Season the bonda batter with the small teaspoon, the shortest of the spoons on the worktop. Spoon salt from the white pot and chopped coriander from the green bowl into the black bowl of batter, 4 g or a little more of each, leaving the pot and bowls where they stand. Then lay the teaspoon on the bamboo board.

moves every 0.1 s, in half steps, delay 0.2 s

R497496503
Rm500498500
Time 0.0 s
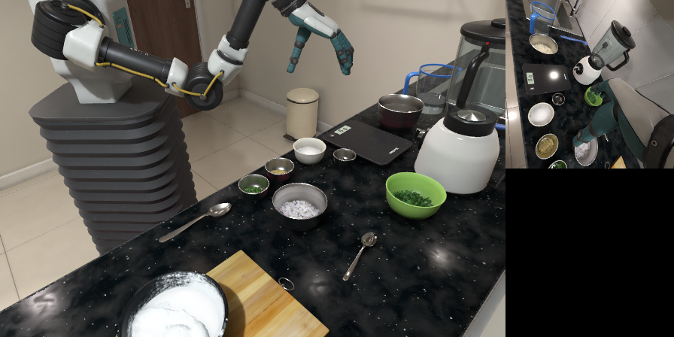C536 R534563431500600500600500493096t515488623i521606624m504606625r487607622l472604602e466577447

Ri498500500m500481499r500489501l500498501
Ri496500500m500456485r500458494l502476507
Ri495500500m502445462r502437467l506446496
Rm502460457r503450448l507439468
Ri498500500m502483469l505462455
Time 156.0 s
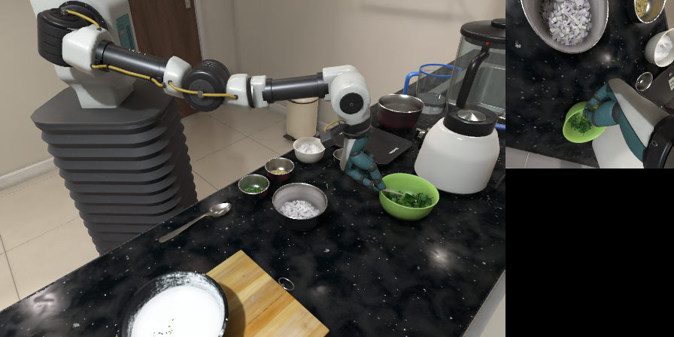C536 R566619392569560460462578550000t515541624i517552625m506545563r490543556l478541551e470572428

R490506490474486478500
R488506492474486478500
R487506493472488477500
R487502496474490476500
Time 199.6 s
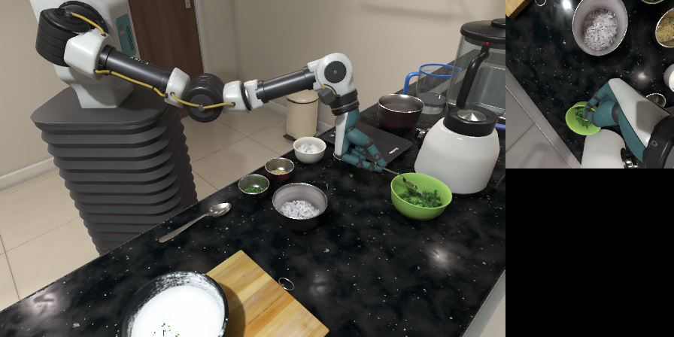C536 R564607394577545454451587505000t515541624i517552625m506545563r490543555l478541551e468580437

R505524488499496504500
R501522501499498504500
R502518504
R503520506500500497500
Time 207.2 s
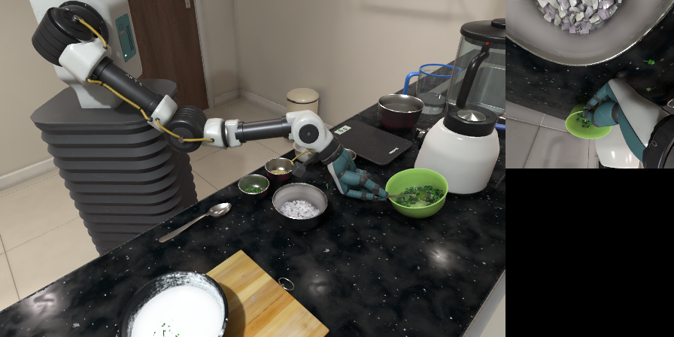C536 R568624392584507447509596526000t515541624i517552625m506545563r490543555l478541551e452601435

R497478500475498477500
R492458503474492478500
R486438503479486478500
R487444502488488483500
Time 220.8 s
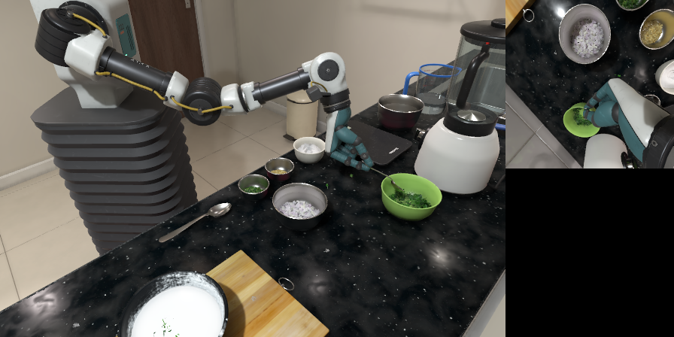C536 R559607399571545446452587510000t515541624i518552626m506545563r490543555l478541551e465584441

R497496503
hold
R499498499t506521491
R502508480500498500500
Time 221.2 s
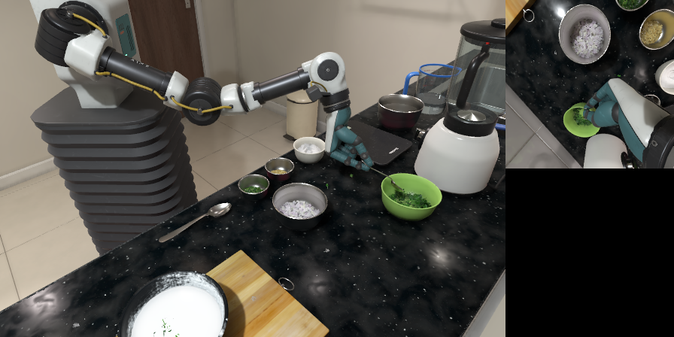C536 R558607399571545446452587510000t515541624i518552626m506545563r490543555l478541551e465584441

R507516463499496501500
R504520466499496501500
R504520481499496501500
R501522496500498503500
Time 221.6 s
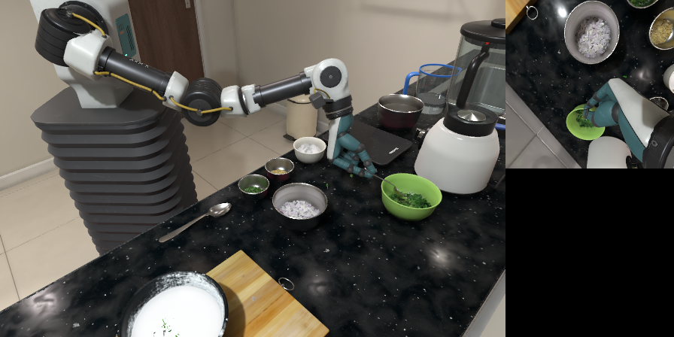C536 R560610393572546447451587509000t515541624i518552626m506545563r490543555l478541551e466583438

R501520501
R503520503501500499500
R506522503500500494500
R510520501500500489500
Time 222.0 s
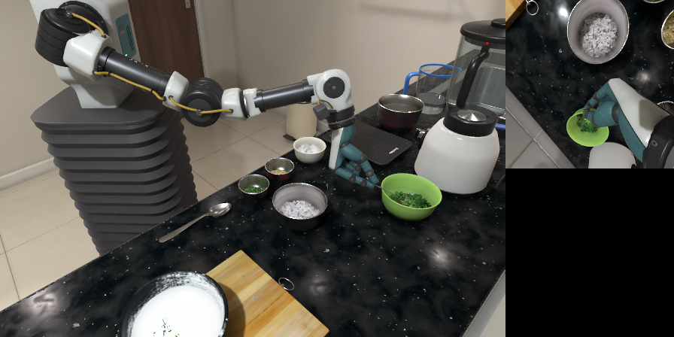C536 R561615392572547448450586509000t515541624i518552626m506545563r490543555l478541551e466583437

R513518504499500486500
R516516504499498483500
R513514504501498482500
R503514503502500474500
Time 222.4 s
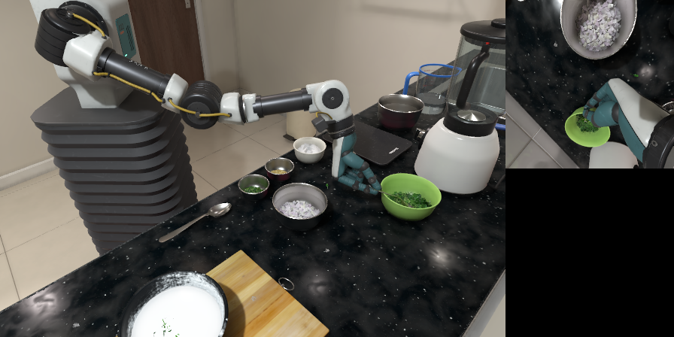C536 R564620392576540448458590509000t516541624i518552626m506545563r490543555l478541551e465585437

R493516502503500467500
R483516501504502463500
R480514501509504464500
R483510503514506467500
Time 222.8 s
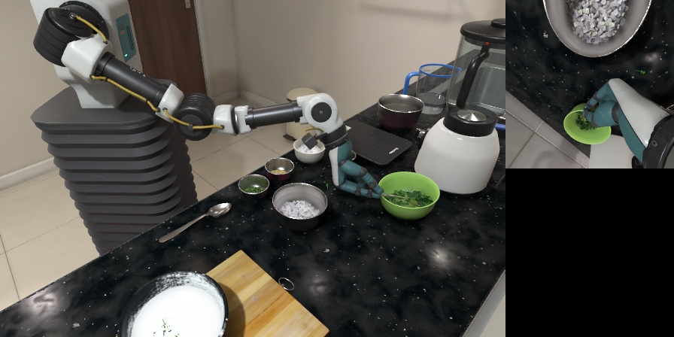C536 R564623392582525449478597511000t516541624i518552626m506545563r490543555l478541551e457596437

R487508505520506470500
R492504503519504471500
R496500502516504471500
R500490503506504470500
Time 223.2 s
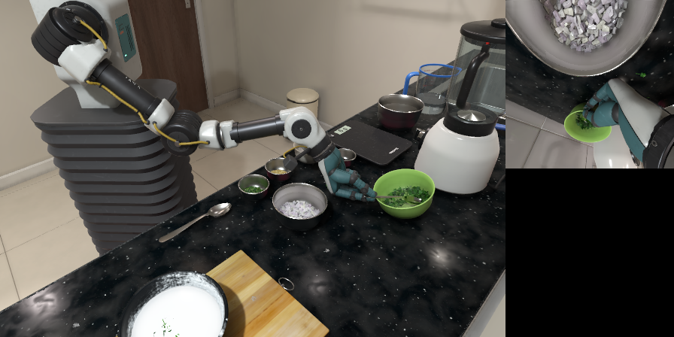C536 R562625392584513448500597523000t516541624i518552626m506545563r490543555l478541551e449605436

R503484503493502469500
R501478501479498472500
R496474502472496477500
R489452500477490478500
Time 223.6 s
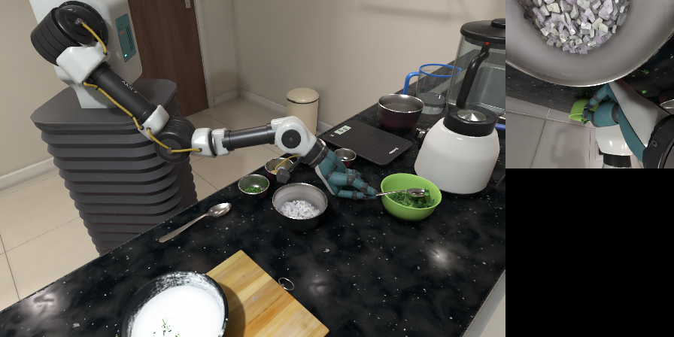C536 R562622392584494447520596521000t516541624i518552626m506545563r490543555l478541551e444609436

R486436501484486479500t506520491
R489448500491490486500
hold
hold
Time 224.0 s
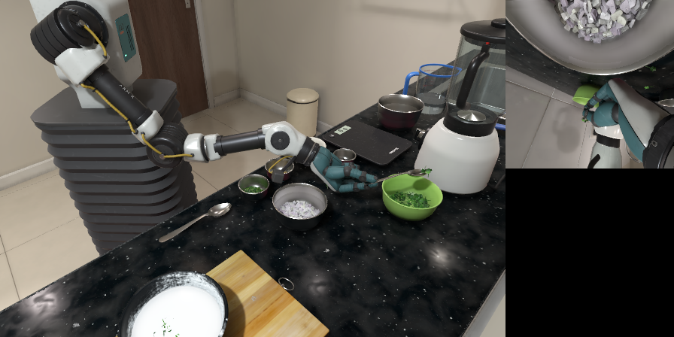C536 R560612392586477454531594511000t516541624i518552626m506545563r490543555l478541551e438612435

hold
R499496501
hold
hold
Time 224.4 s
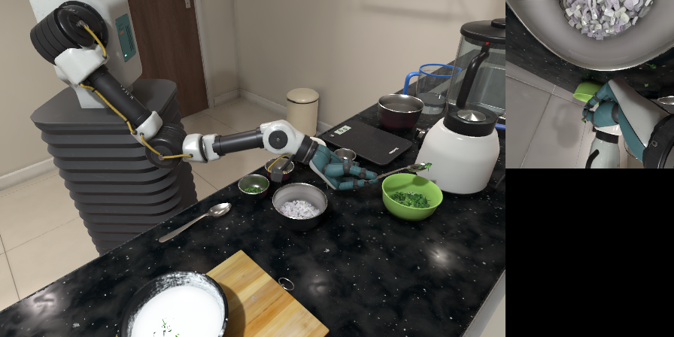C536 R560612392586477454531594511000t516541624i518552626m506545563r490543555l478541551e438612435

hold
hold
hold
hold
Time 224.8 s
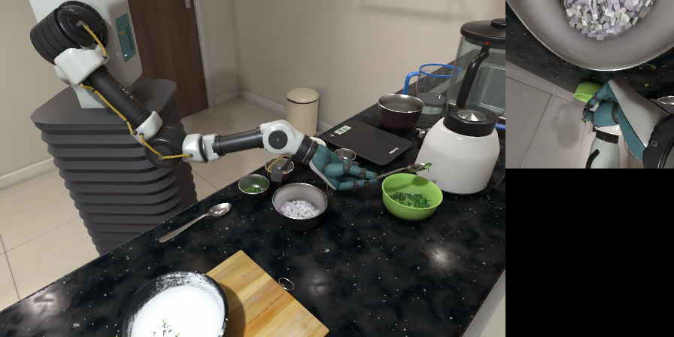C536 R560612392586477454531594511000t516541624i518552626m506545563r490543555l478541551e438612435

R474488495500510500500
R449480488500520500500
R424474482500530500500
R413470476500538500500
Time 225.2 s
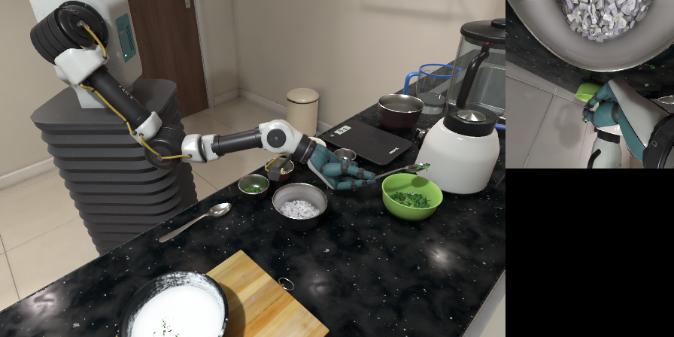C536 R556611391583477449531594509000t516541624i518552626m506545563r490543555l478541551e436614436

R398466471501544501500
R391466467501550501500
R388472462501552499500
R389478458500554500500
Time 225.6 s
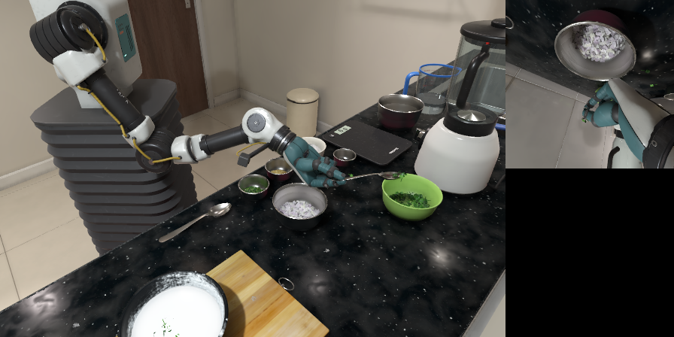C536 R536605384566479428532595501000t516541624i518552626m506545563r490543555l478541551e429618439

R389486452500556500500
R389492449499560499500
R390498445499560499500
R392498443499560499500
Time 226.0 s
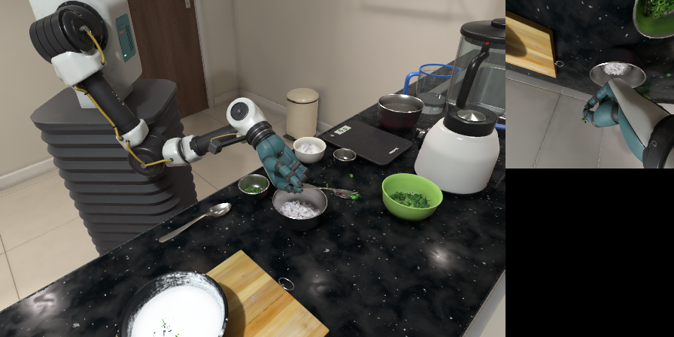C536 R513603373534479409530595490000t516541624i518552626m506545563r490543555l478541551e424620436

R393502439500560500500
R398506436500560500500
R405514429500558500500
R407518424500558497500
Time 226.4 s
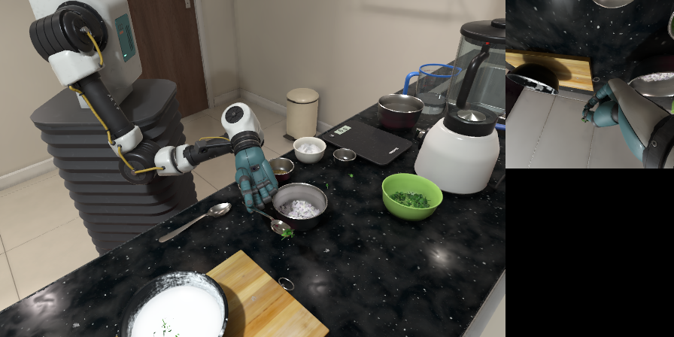C536 R490604361496479402524595478000t516541624i518552626m506545563r490543555l478541551e421620426

R411520423501556493500
R421518429502550480500
R449512450504536457500
R478504474502520436500
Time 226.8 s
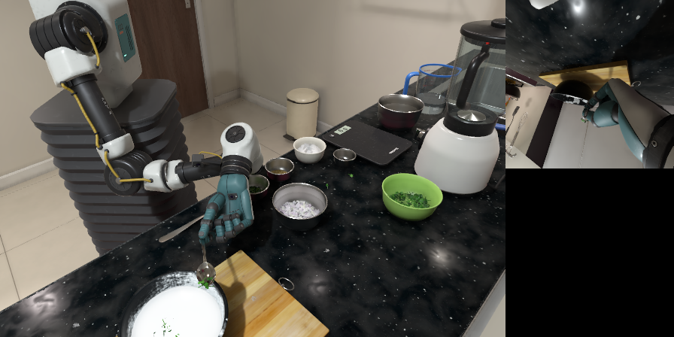C536 R472608345459481411520594471000t516541624i518552626m506545563r490543555l478541551e418616410

R500498492500508424500
R508498500500502421500
R509496503498500419500
R507494501498500419500
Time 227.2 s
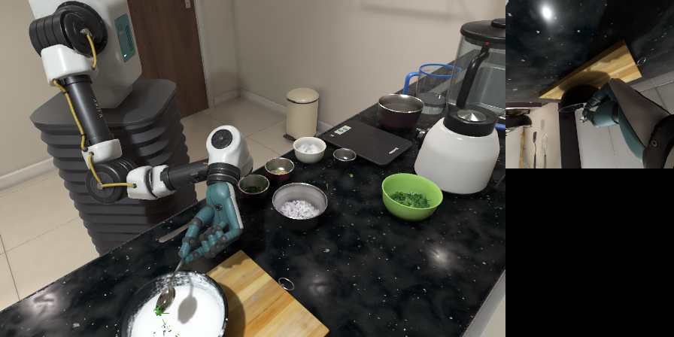C536 R469610342448506415559575469000t516541624i518552626m506545563r490543555l478541551e411614401

R504492501498500422500
R504490501497500421500
R501488501497500421500
R500488503498500419500
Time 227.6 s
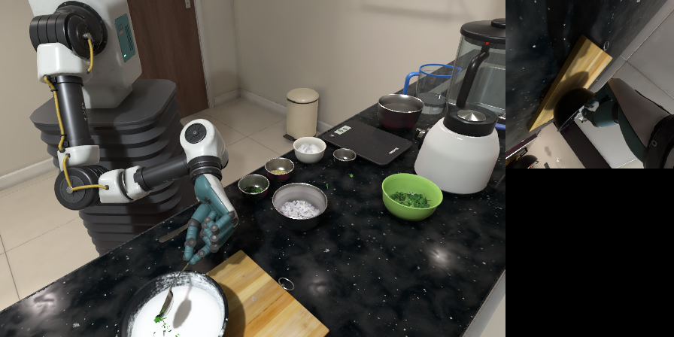C536 R471611342458531415589533468000t516541624i518552626m506545563r490543555l478541551e397611392

R500490503498498422500i503477488
R502492504499498431500
R502494504500500456500
R503494503501500482500
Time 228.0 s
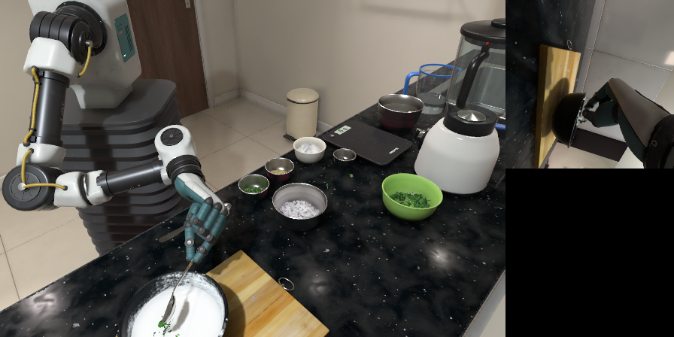C536 R472610342481548414594483469000t517540624i518551625m506545563r490543555l478541551e381600381

hold
R501498501
hold
hold
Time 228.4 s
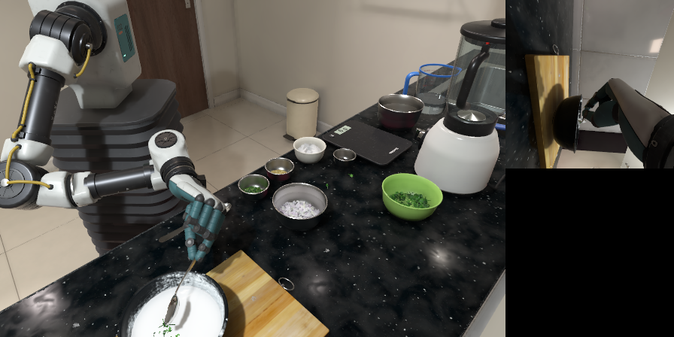C536 R472609342485550414592475469000t517540624i518551625m506545563r490543555l478541551e379598380

hold
hold
hold
hold
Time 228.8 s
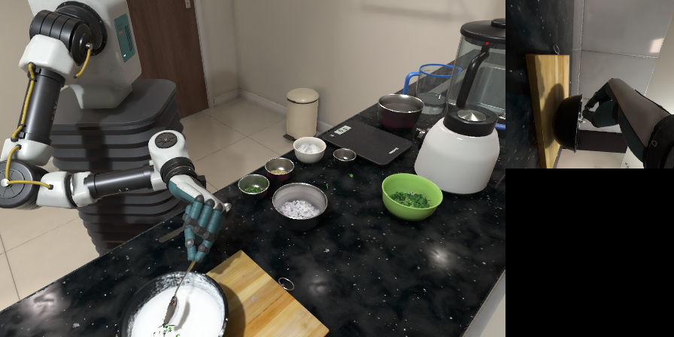C536 R472610342484549414592475469000t517540624i518551625m506545563r490543555l478541551e379598380

hold
hold
hold
R503498503
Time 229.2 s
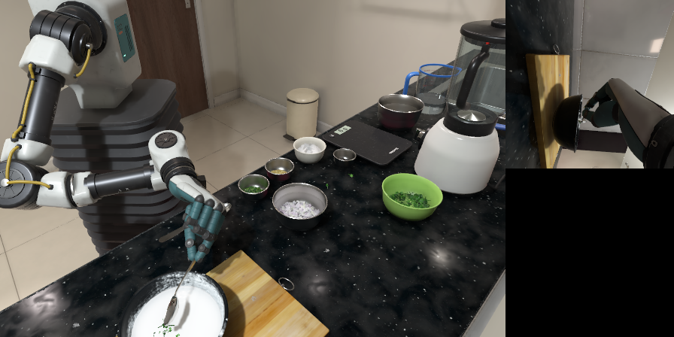C536 R472610342484549414592475469000t517540624i518551625m506545563r490543555l478541551e379598380

hold
R501496501499500499500
R496490502498500476500
R493484502499500448500
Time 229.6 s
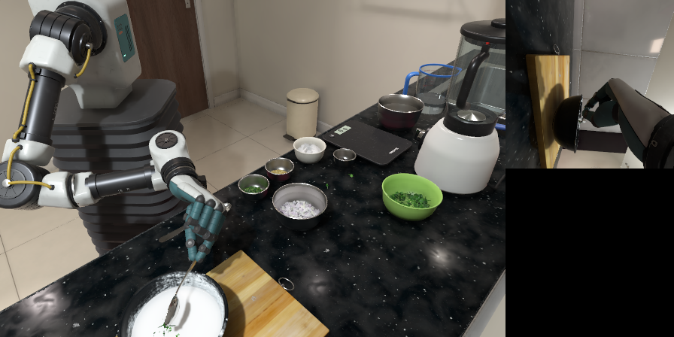C536 R473610342485549414592475469000t517540624i518551625m506545563r490543555l478541551e379599380

R489480503502498431500
R489476503503498423500
R487476502505500418500
R490478502507502425500
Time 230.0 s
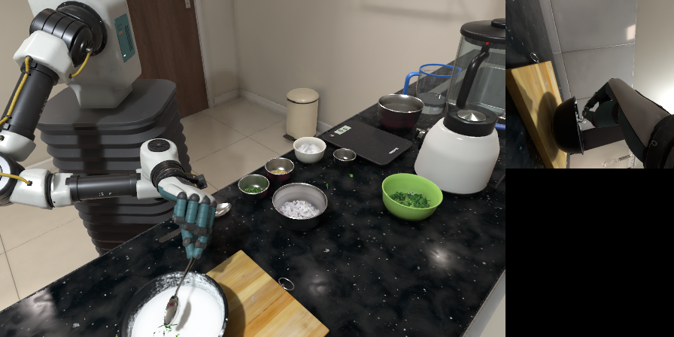C536 R471606342507552415574440469000t517540624i518551625m506545563r490543555l478541551e372585372

R496486502505502453500
R501494501500502492500
R509506503496500537500
R513512504491498571500
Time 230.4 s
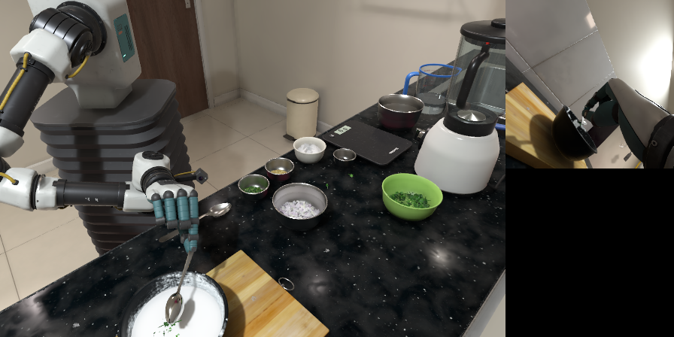C536 R470604341523549416550420467000t517540624i518551625m506545563r490543555l478541551e371584371

R516514504495498582500
R513512504497502577500t503521491i503478489
R513510504500502574500
R509508503500502574500
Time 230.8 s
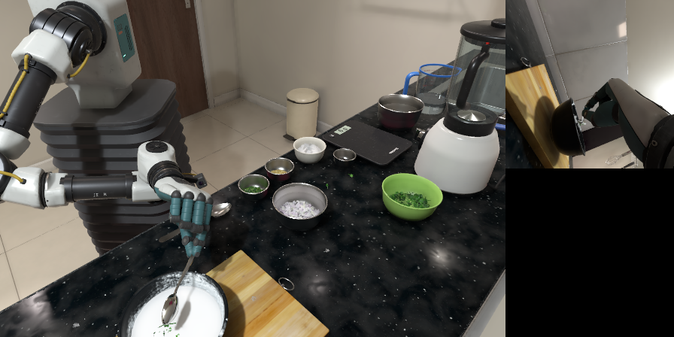C536 R472607341494551414585458469000t517540624i518551625m506545563r490543555l478541551e374589374

R506506503500500576500
R503504503502500581500
R502504504502500583500
R500504503502498586500
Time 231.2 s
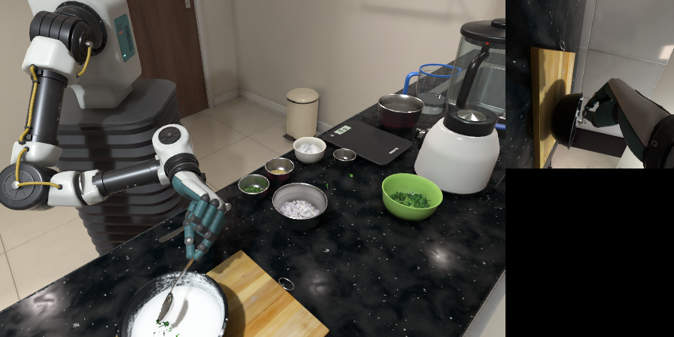C536 R472609341471544415595501468000t517540624i518551625m506545563r490543555l478541551e387604384

R497504503502498592500
R493500502501500596500
R489498503501500599500
R489496506501498599500
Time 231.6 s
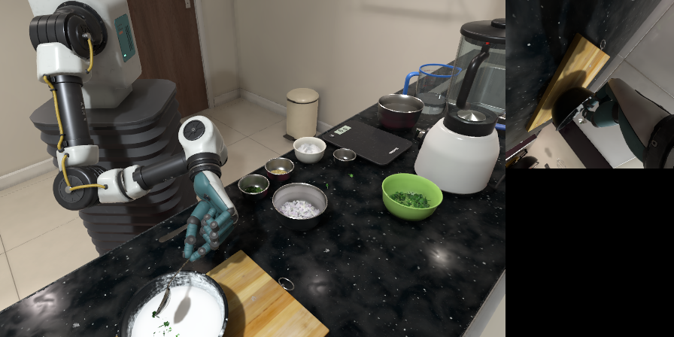C536 R471609342451520415577556468000t517540624i518551625m506545563r490543555l478541551e406613397

R495494512501494596500
R517490532496480584500
R559484566494456560500
R597478595494436536500
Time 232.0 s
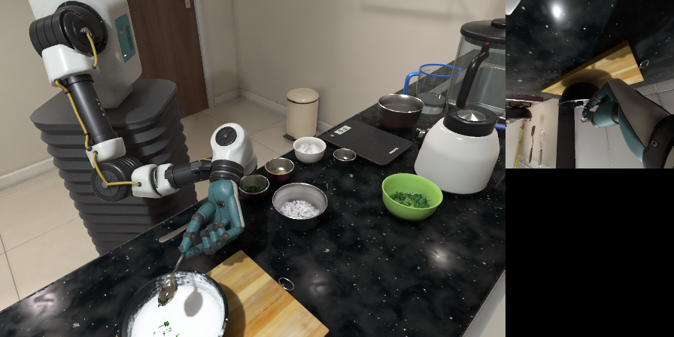C536 R471607344454486413528591470000t516540624i518551625m506545563r490543555l478541551e418615407

R617474606496428516500
R626478600497424506500
R632486590500422500500
R638492581501422501500
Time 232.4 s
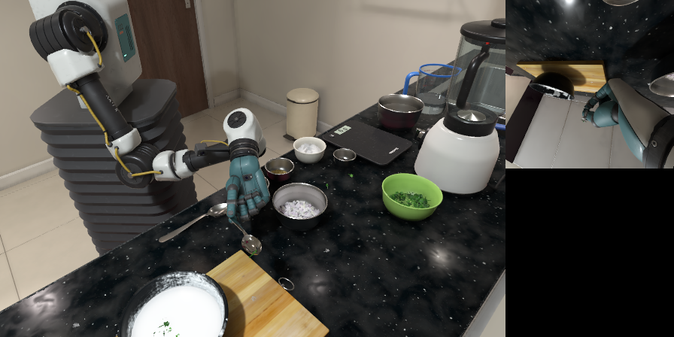C536 R498603365508479403526595481000t516540624i518551625m506545563r490543555l478541551e423620429

R642496577503422506500
R643498572506426520500
R636500568513432542500
R628500562517440562500
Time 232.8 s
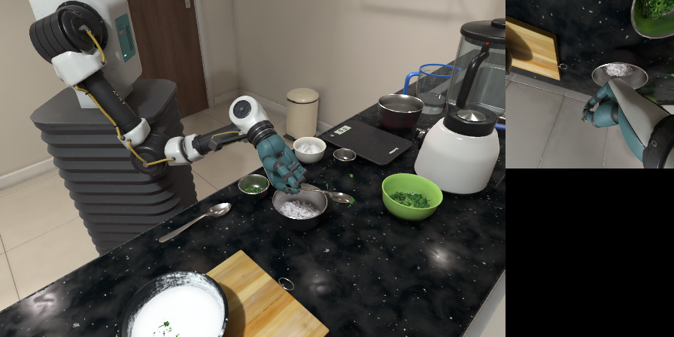C536 R525603379551483415525597496000t516540624i518551625m506545563r490543555l478541551e429618439

R617502556517448573500
R599502546516456574500
R578500537512466563500
R562496530509472552500
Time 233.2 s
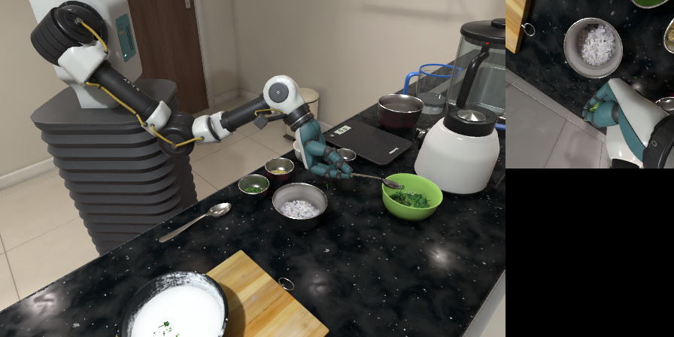C536 R550606392577522439478597507000t516540624i518551625m506545563r490543555l478541551e452601440

R536496520505484532500
hold
hold
hold
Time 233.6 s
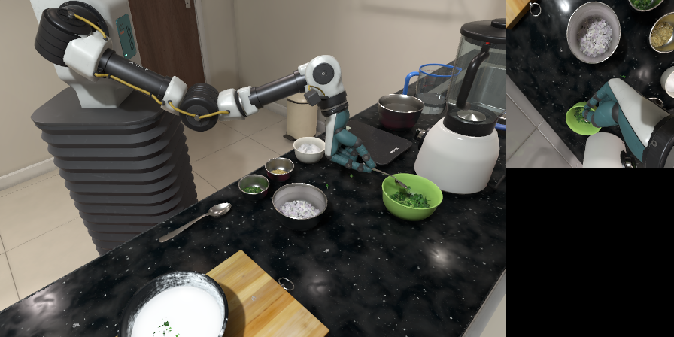C536 R559607396575544450453588507000t516540624i518551625m506545563r490543555l478541551e464586439

hold
hold
hold
hold
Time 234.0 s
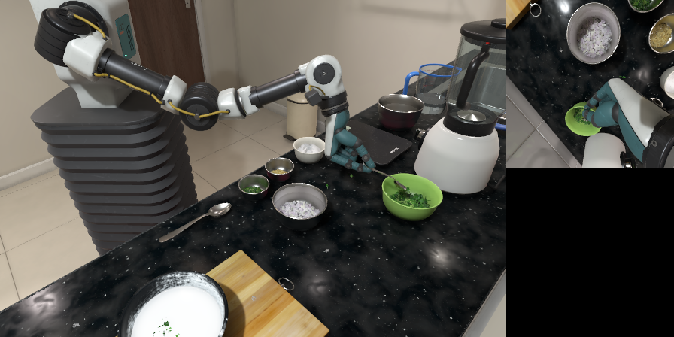C536 R559607396575543450454588507000t516540624i518551625m506545563r490543555l478541551e464587439

hold
R496496502
hold
hold
